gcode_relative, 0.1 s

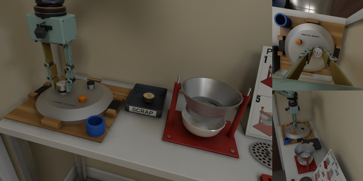R 831 -542 72, 0 0 -100, 100 2 0, 45. Camera 421 -17 425, 21 -84 -51, -96 -27 6

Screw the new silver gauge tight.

G91 G1 X0.0 Y0.0 Z0.0 A0.0 B0.0 C-8.3 S35.5
